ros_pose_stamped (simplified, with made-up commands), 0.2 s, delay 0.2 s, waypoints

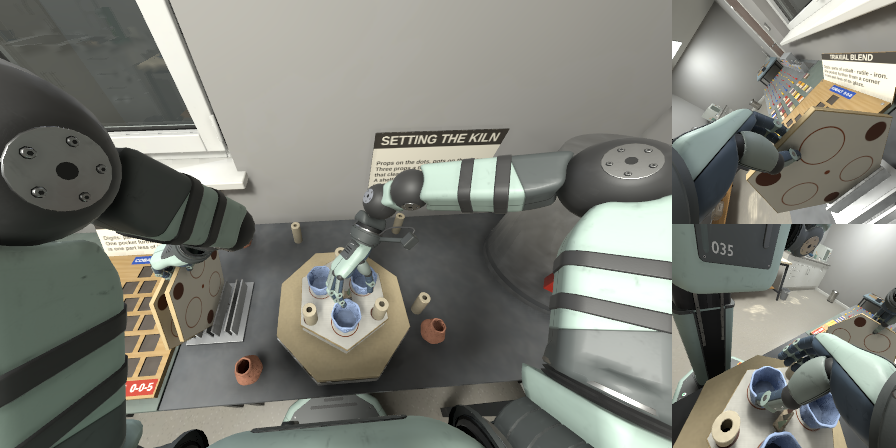R 327 -59 247, -43 -17 -89, -37 93 0, 52, tips 13 4 105, 18 69 106, 3 69 105, -10 70 103. L 413 316 257, 7 20 -98, 1 -98 -20, 3, tips 14 -30 104, 22 -45 105, 4 -47 105, -11 -47 102. Base. Head -4 49. Camera 134 -5 699, 66 -5 -75, -7 -100 0
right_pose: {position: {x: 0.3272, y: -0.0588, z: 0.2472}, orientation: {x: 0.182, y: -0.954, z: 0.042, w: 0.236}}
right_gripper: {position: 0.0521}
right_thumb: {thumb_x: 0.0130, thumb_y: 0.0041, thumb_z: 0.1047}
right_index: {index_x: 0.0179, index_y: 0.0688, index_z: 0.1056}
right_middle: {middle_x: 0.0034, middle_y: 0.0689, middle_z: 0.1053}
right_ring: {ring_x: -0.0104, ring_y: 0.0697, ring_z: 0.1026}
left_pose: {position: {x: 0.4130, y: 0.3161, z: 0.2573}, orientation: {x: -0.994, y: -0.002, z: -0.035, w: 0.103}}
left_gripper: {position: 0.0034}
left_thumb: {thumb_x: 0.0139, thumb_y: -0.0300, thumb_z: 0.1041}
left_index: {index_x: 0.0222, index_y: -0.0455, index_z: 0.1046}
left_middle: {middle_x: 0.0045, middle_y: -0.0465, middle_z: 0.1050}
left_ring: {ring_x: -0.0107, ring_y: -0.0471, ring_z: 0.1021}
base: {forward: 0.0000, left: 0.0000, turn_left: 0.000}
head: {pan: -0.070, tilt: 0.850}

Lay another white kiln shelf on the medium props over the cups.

right_pose: {position: {x: 0.3377, y: -0.0837, z: 0.2523}, orientation: {x: -0.051, y: -0.923, z: 0.030, w: 0.380}}
right_gripper: {position: 0.0316}
right_thumb: {thumb_x: 0.0135, thumb_y: 0.0210, thumb_z: 0.1038}
right_index: {index_x: 0.0169, index_y: 0.0569, index_z: 0.1046}
right_middle: {middle_x: 0.0034, middle_y: 0.0614, middle_z: 0.1043}
right_ring: {ring_x: -0.0104, ring_y: 0.0656, ring_z: 0.1025}
left_pose: {position: {x: 0.4333, y: 0.2900, z: 0.3128}, orientation: {x: -0.999, y: -0.005, z: -0.035, w: 0.001}}
left_gripper: {position: 0.0000}
left_thumb: {thumb_x: 0.0167, thumb_y: -0.0596, thumb_z: 0.0888}
left_index: {index_x: 0.0160, index_y: -0.0300, index_z: 0.0969}
left_middle: {middle_x: 0.0044, middle_y: -0.0386, middle_z: 0.1009}
left_ring: {ring_x: -0.0098, ring_y: -0.0410, ring_z: 0.0991}
base: {forward: -0.0003, left: -0.0002, turn_left: 0.000}
head: {pan: -0.063, tilt: 0.851}
